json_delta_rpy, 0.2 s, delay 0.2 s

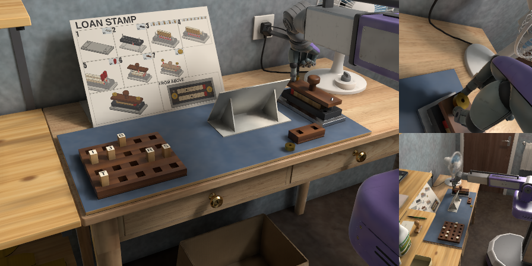R 784 -158 95, 0 1 -100, 64 -76 -1, 3, tips 15 31 122, 15 66 123, 7 32 71, -8 28 65, -16 31 57. Base. Camera -188 558 566, 80 -33 -50, -38 -93 1

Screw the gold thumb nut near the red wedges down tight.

{"arm": {"rotation": {"roll": -0.2, "pitch": 0.1, "yaw": -22.3}, "grip": 0.00}}
